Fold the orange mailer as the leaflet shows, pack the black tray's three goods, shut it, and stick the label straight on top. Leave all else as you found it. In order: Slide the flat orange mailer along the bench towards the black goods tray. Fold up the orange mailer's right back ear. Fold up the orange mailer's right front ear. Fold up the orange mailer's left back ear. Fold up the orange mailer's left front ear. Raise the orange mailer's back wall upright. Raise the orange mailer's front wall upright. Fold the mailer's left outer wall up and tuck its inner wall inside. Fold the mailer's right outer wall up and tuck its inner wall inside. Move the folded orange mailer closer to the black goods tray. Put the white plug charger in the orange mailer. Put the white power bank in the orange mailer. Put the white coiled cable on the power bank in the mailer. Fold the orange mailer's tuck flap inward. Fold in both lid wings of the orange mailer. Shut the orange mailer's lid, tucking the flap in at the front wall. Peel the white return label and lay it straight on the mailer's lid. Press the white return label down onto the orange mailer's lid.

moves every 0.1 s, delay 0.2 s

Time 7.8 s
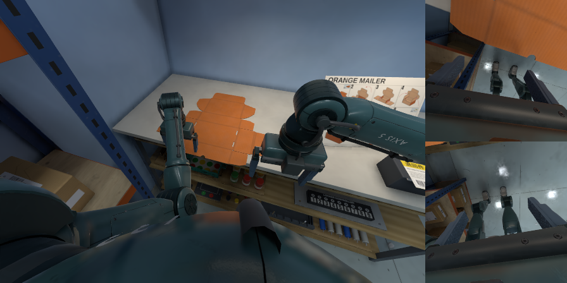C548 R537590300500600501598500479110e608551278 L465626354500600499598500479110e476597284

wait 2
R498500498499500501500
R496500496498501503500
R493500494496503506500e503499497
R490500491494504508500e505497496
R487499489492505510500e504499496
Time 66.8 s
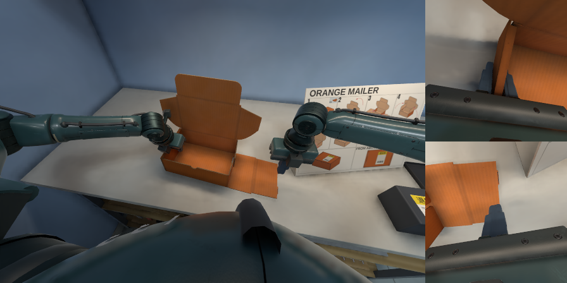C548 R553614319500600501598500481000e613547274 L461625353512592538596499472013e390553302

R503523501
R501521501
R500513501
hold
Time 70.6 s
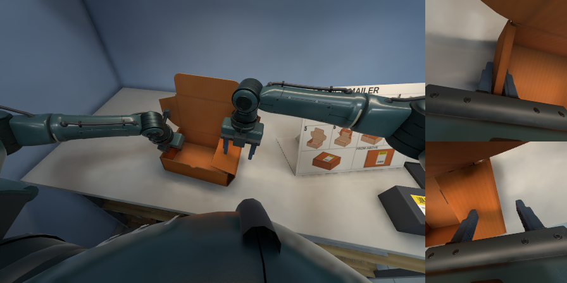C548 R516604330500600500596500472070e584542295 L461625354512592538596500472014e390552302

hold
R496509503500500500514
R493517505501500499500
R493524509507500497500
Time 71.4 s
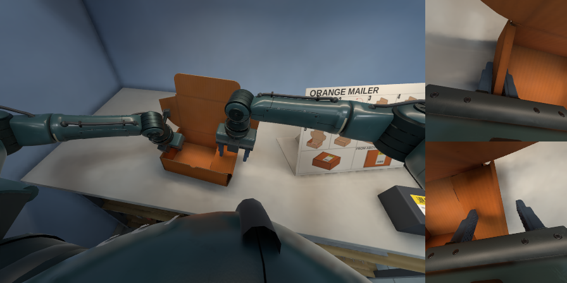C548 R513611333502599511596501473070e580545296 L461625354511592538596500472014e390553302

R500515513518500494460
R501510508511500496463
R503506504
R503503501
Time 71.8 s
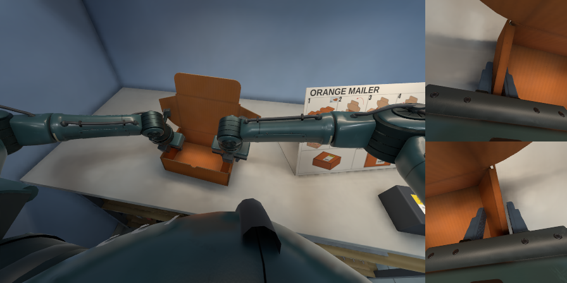C548 R512619338510593536596500472034e577547297 L461624354511592538596500472014e390552302

R502503500
R501503500
R502503500
R502504500
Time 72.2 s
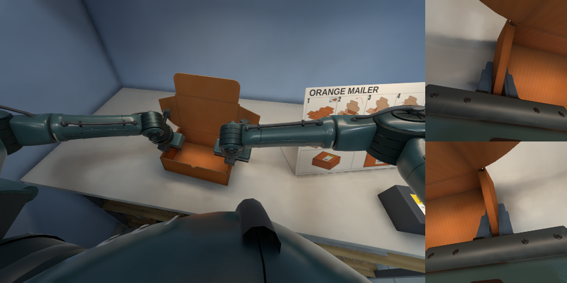C548 R514620338511591540596500472009e578547297 L461624354511592538596500472014e390552302

R502505500499501499497
R502505500499501499497
R502505500499501499497
R503505500499501499497
R503505500499501499497
R503505500499501499497
R503505500499501499497
R503505500499501499497
R503505500499501499497
R503505500499501499497
R503506500
R503510500
R503516500
R504521499
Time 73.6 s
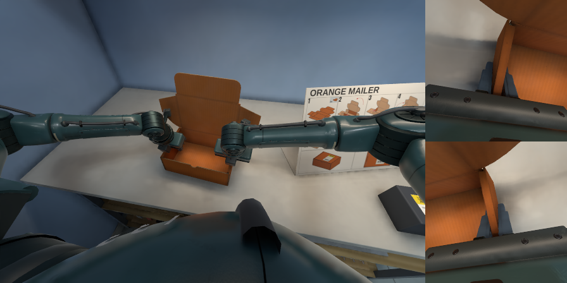C548 R515620338510591540596501473009e579548296 L461624354511592538596500472014e390553302

R504524499
R504524499
R504525499
R504525500e495509500
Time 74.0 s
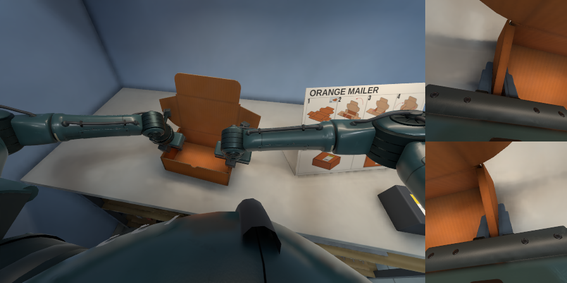C548 R515623339510591541596501473009e579549297 L461625354511592538596500472014e390553303

R505525500
hold
R505524501500501498510
R505524501500501498504
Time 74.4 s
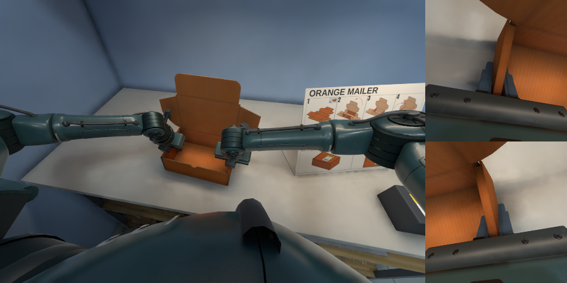C548 R515624339510592539596501473009e578550297 L461625354511592538596500472014e391553303

hold
hold
R505522502
hold
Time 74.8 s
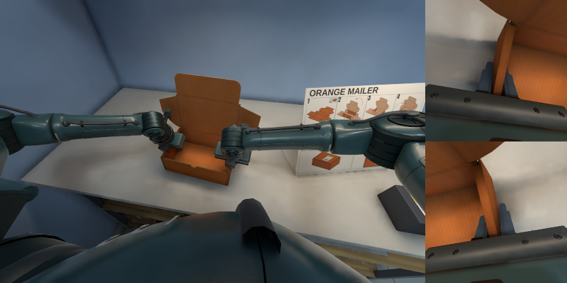C548 R515624338510592537596501473013e578550297 L461625354511592538596500472014e391553303

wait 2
R503511502503500497494 L500506500501500499494
R501503502 L499502501
R499500502504500498500 L500500500
R500497501 L501498500e498496499
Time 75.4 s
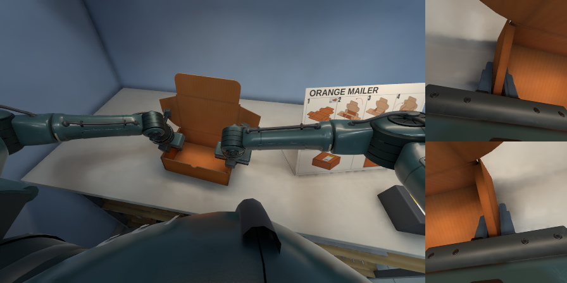C548 R515625338510593536596501473013e578550297 L461625354511592538596500472014e390553303

R501492498 L502493496
R501487493 L503487490501501500497
R503485484502499499500 L504485480501500500505
R504487476e509489498 L505487472500499500500
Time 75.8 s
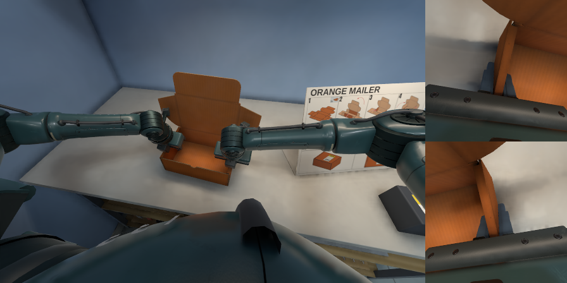C548 R515622336511592538596500473010e579549295 L461623352511592539596500473010e389551301

R504491475500499499500 L505492471
R503495479500499499500 L504495475
R502498488 L503498485499500500500
hold
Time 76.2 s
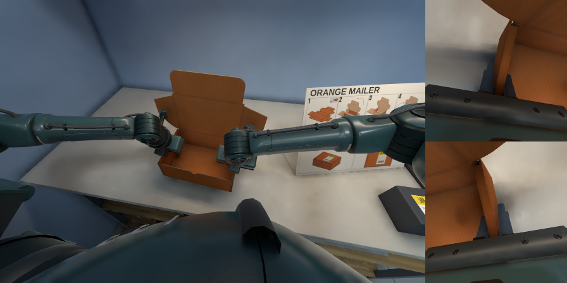C548 R517617328510591539597500474009e583545295 L462618343510591540597500475009e387550299

hold
hold
B500499500
B499497500
B498493501
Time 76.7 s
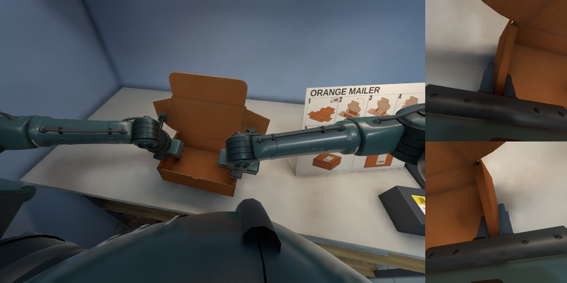C548 R517617325510591540597500475009e584545294 L462617340510591540597500475009e387550298

B497489502
B496485502
B495481502
B494478502
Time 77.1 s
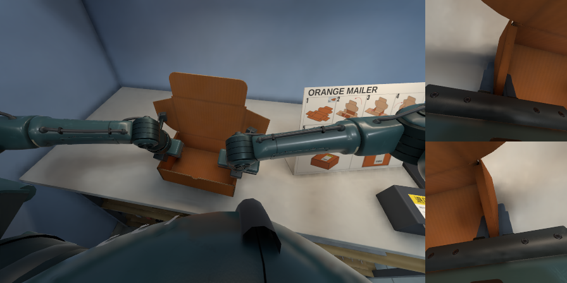C548 R517617325510591540597500475009e584545294 L463617340510591540597500475009e387550298

B493475503
B492473504
B491470504
B491467504
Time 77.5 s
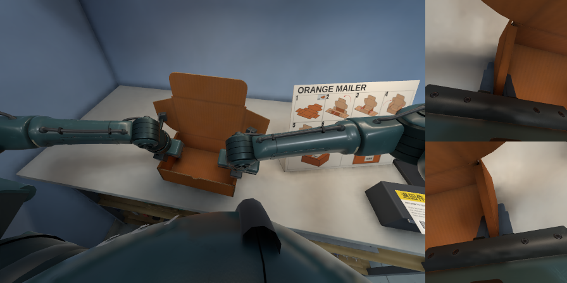C548 R517617325510591540597500475009e584545294 L463617340510591540597500475009e387550298

B490465504
B490463505
B489462505
B489461505
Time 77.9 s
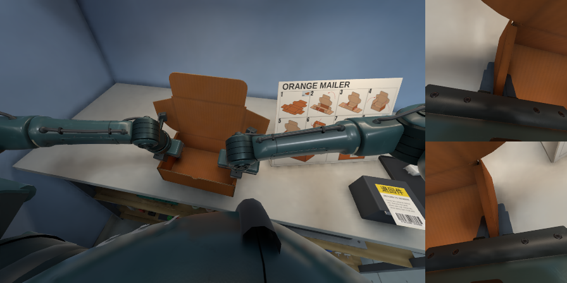C548 R517617325510591540597500475009e584545294 L462617340510591540597500475009e387550298

B489461505
B489460505
L501500499 B489460505
B489460505
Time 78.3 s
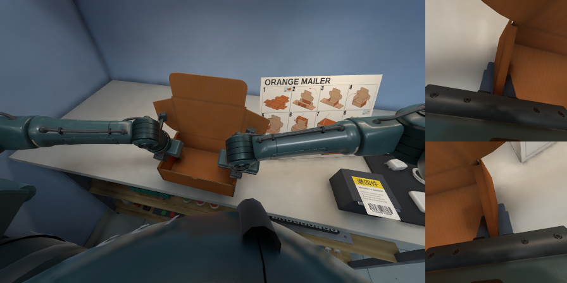C548 R517617325510591540597500475009e584545294 L462617340510591540597500475009e387550298

B489461505
B489463505
B490465505
B491466504
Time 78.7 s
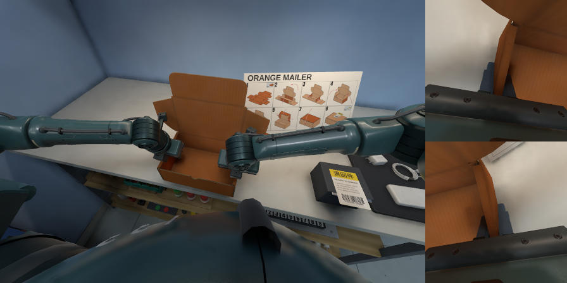C548 R517617325510591540597500475009e584545294 L462617340510591540597500475009e387550298

B491468504
B491470504
B492473503
B494476503
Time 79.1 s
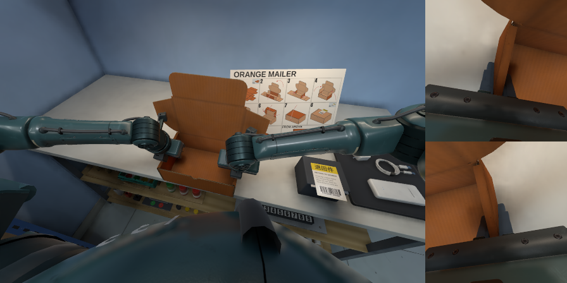C548 R517617325510591540597500475009e584545294 L462617339510591540597500475009e386550298

B495480503
B495483502
B496487501
B497490501
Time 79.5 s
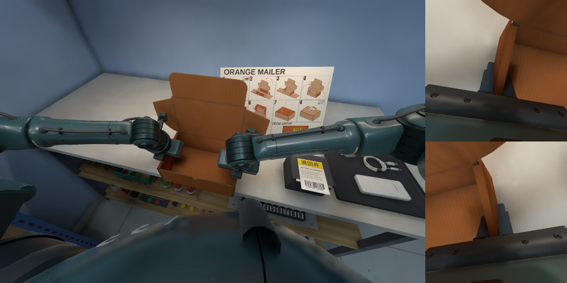C548 R517617325510591540597500475009e584545294 L462617339510591540597500475009e386550298

B498494501
hold
hold
hold
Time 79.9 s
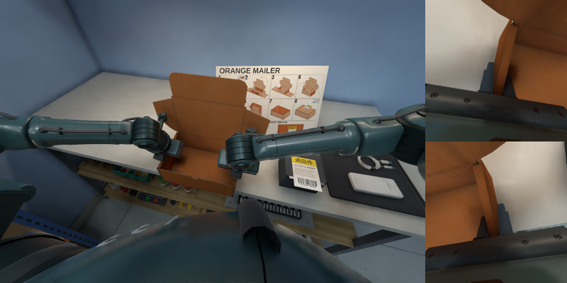C548 R517617325510591540597500475009e584545294 L462617339510591540597500475009e386550298

hold
hold
R507499503500500500500 L508498502500500500500
R515499507 L517498506499500500500
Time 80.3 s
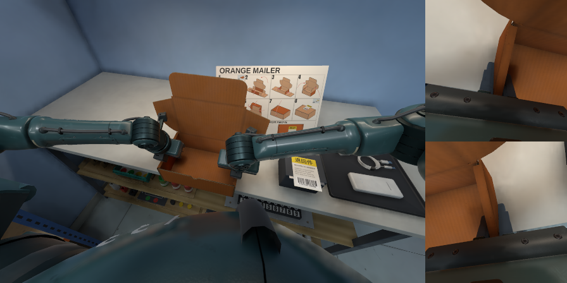C548 R517617325510591540597500475009e584545294 L462618339510591540597500475009e387550298

R526501513 L527499511
R533503517500499500500 L534502514499500500500
R535506518 L536505515
R532509516500499499500e519497489 L533508514500499500500
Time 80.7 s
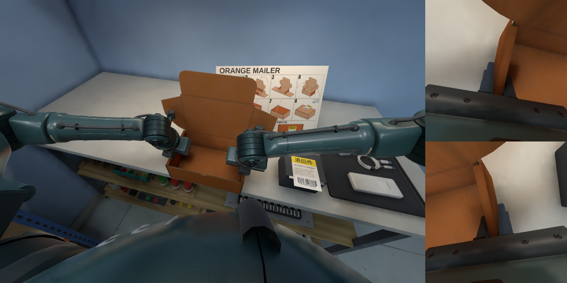C548 R525617328509591540597501476009e589544292 L470617343509591540597500476009e392552303

R524511512 L525511510
R515512508 L516512506500500499500
R507511504 L508511503
R502509501 L503509501
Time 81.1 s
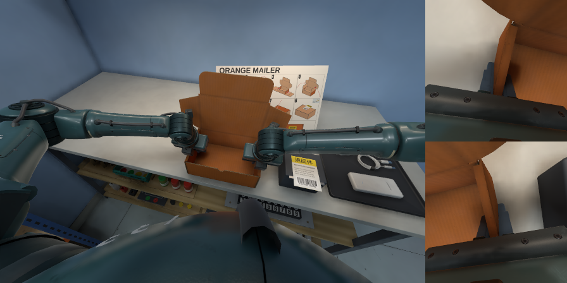C548 R537621335509591540597501478009e598544287 L482621348509591540597501478009e404556311

R500506500 L501505500
L501504499
hold
hold
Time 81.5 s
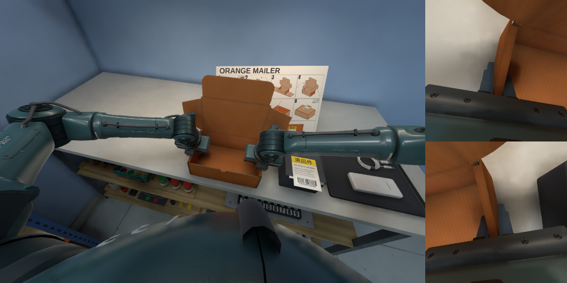C548 R538623336509592539597500477009e598545286 L483624349509592539597500478009e407558312

R500500500500500500500 L500500500500500500500
hold
hold
hold
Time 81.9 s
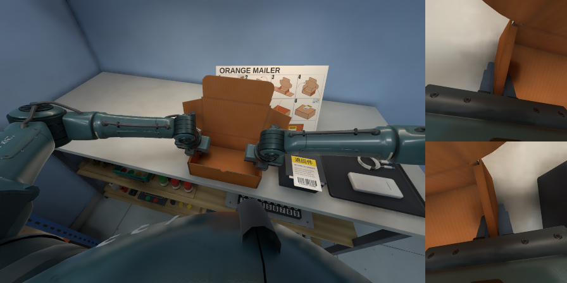C548 R538623335508592537597501478009e599545286 L483624349509592538597500478009e407558312

hold
hold
R500500500501500500511 L500500500500500500511
hold
hold
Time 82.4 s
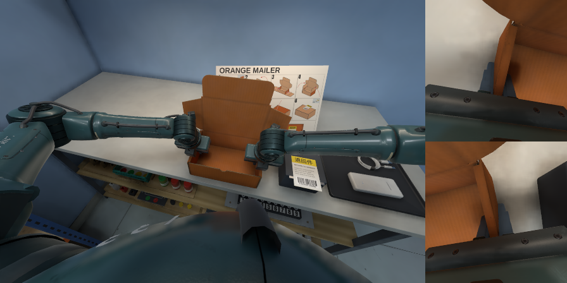C548 R538623335508592538597501478009e599545286 L483624349509592539597500478009e406558312

hold
R500500501500500499513 L500500501500500500513
R501499505 L499499502
R501495507501500499500 L499494502501500500500
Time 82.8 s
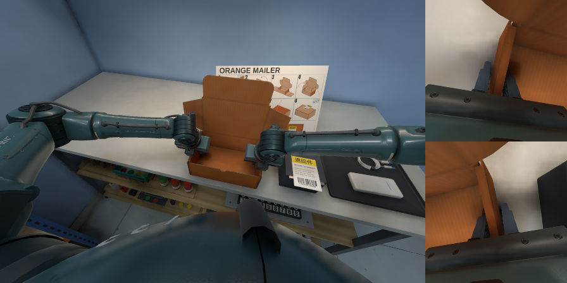C548 R538623335508592539597501478020e599545286 L483624349509592539597500478020e407558312

R498479498 L497479495
R496463486501499500500 L496463485
R496454480e509474495 L495454480
R497453480500501500540e508472494 L495454479499500500467e494487498
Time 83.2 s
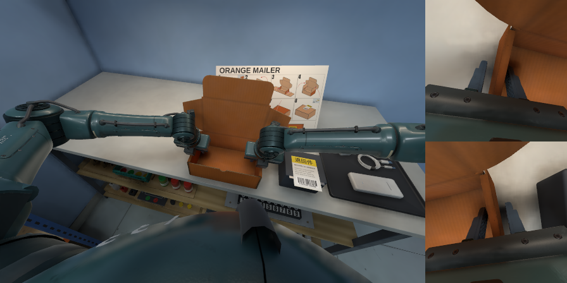C548 R538620336509592539597500478033e599544286 L482620348509591540597500478033e405556311

R506454480498505500540e511473490 L492456478492499502500e493477500
R518456479497509501540e518476483 L488460474485499504500
R532459481497512501532e525477475 L482462470482499505500
R542467483496513501500 L475469465480500505500
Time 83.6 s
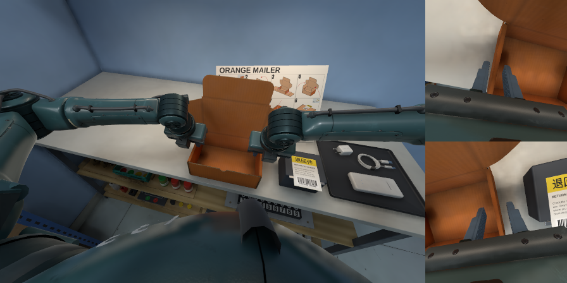C548 R538600328510592539597500476043e603533283 L480601339508593536598500478020e401548311

R548472486495514502500 L470472464480500504500
R550474487495514502500 L470474467482499504500
R551476487496514502500 L481484479488499503500
R551476487496514502500 L493494492
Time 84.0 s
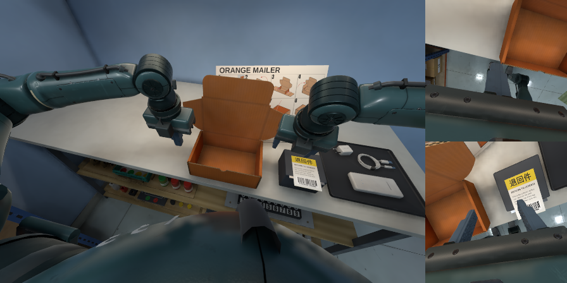C548 R551587321514593533592500461074e615526271 L472588328503599514598500478000e396540308

R551476488496514502500e519495461
R550476488496514502500
R550476487497514502500
R550476487497513502500
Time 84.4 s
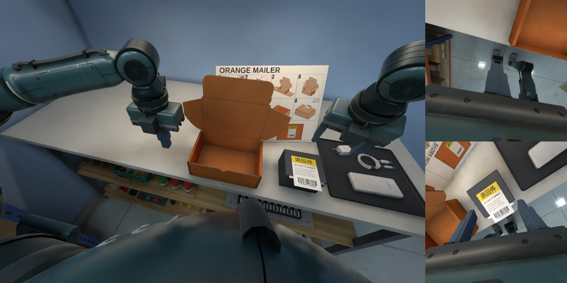C548 R576575316517596523581500441075e625524254 L466582321500600500598500479000e393538306

R550476488497513503500
R548477489497512503500 L500500500
R538482491498508501500
R525488494499504500500
